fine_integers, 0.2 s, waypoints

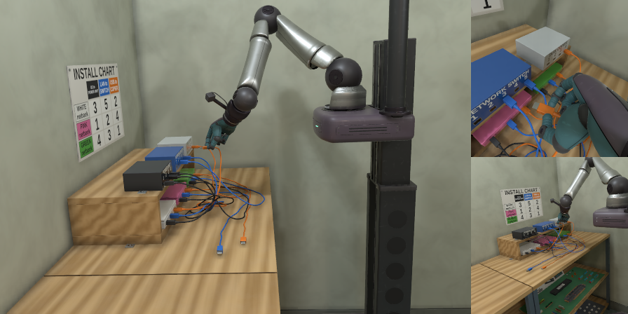R 516 -26 191, 44 12 -89, 30 -95 2, 4, tips 19 33 106, 18 59 108, 6 45 62, -10 43 55, -22 42 50. Base. Camera 341 1432 496, 5 -97 -22, -100 -4 -5
51598,-2613,19131,-29642,-4631,-7213,433,1876,3286,10644,1845,5937,10828,649,4501,6250,-990,4308,5503,-2217,4205,5002,0,0,0

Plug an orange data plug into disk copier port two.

51929,-9656,19075,-30213,-2885,-7423,0,1880,4091,10245,2005,5036,10323,650,4503,6287,-1012,4355,5567,-2186,4205,4994,4,4,1
